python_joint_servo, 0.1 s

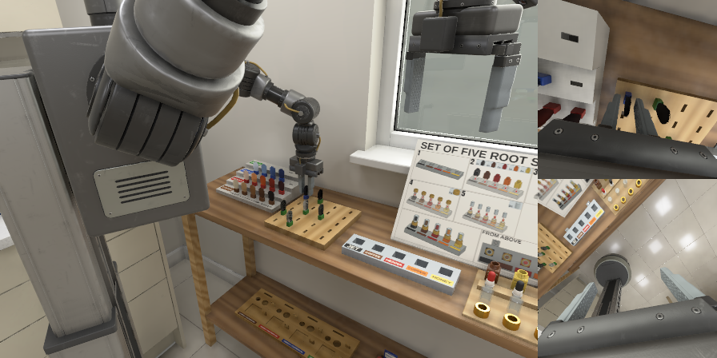R joints -30 140 51 118 -75 40 157, 431 -324 471, 0 0 -100, 0 -100 0, 110. L joints 80 32 -110 77 -64 -3 -17, 558 304 52, 0 0 -100, 46 -89 0, 25. Torso joints 827. Base. Camera 54 -639 584, 33 85 -41, 92 -38 -6
right.servo_j([-0.524, 2.438, 0.886, 2.051, -1.305, 0.694, 2.741])
right.gripper.move(0.110)
left.servo_j([1.392, 0.564, -1.917, 1.349, -1.111, -0.052, -0.297])
left.gripper.move(0.025)
torso.move(0.827)
base.move(0.000, 0.000, 0.000)

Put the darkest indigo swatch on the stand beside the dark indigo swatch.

right.servo_j([-0.523, 2.436, 0.886, 2.053, -1.305, 0.694, 2.741])
left.servo_j([1.369, 0.555, -1.922, 1.325, -1.089, -0.061, -0.310])
